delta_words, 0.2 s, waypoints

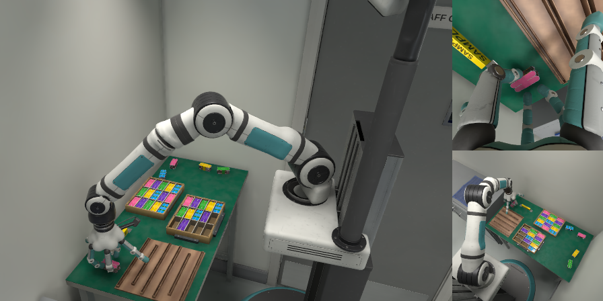R -334 883 768, 0 100 0, -33 0 -94, 39, tips 0 -28 146, 110 -35 132, 16 22 147, -16 22 146, -112 -36 129. Base. Camera 917, 2 51 86, 100 -4 0

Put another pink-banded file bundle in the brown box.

R left 2 down 8 close 1t500500500i504499496m500499500r500500500l499500500 B500501500
